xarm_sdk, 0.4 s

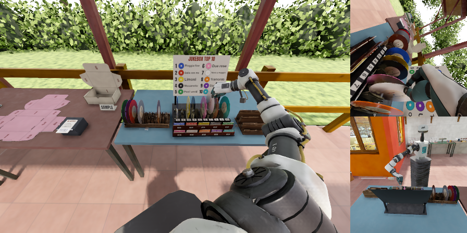R 492 -614 227, 47 -14 -87, 58 79 18, 0, tips 15 40 124, 17 51 125, 7 46 63, -10 43 56, -22 42 51. Base. Head -32 43. Camera 77 -50 680, 60 -38 -70, -52 -85 1
arm.set_servo_cartesian([492.4, -614.0, 227.1, 168.0, 27.2, 138.1])
arm.set_gripper_position(0)
arm.move_thumb(15.0, 40.4, 123.6)
arm.move_index(16.7, 50.7, 125.2)
arm.move_middle(6.7, 45.5, 62.6)
arm.move_ring(-9.9, 43.0, 56.1)
arm.move_little(-21.9, 42.0, 50.7)
base.move(0.0, 0.0, 0.0)
head.move(-31.5, 43.0)

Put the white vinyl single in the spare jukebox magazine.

arm.set_servo_cartesian([491.6, -616.0, 194.7, 166.6, 27.3, 136.8])
arm.move_thumb(21.6, 67.4, 110.6)
arm.move_index(21.9, 25.8, 112.0)
arm.move_middle(6.7, 44.7, 63.3)
arm.move_ring(-10.1, 42.8, 56.1)
arm.move_little(-21.4, 41.7, 51.1)
base.move(0.1, 0.1, 0.0)
